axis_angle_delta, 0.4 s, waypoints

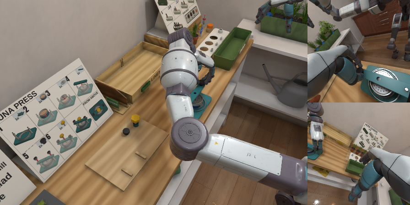R 588 -337 1226, 0 0 -100, 100 0 0, 119, tips 21 -14 152, 30 130 154, 6 130 155. L 737 -16 1013, 0 -1 -100, 59 81 -1, 18, tips 25 -39 152, 34 -80 155, 8 -76 154. Camera 316 822 1756, 47 -54 -70, -76 -65 0

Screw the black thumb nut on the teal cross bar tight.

right position: 0.0 0.0 0.0; thumb: 0.0 0.0 0.0; index: 0.0 0.0 0.0; middle: 0.0 0.0 0.0
left position: 0.0 0.0 0.1; rotation: 0.01 0.03 -1.00 11.1; gripper: 0.3; thumb: -0.5 -2.1 -0.8; index: -0.2 1.5 -0.5; middle: 0.0 0.8 -0.4
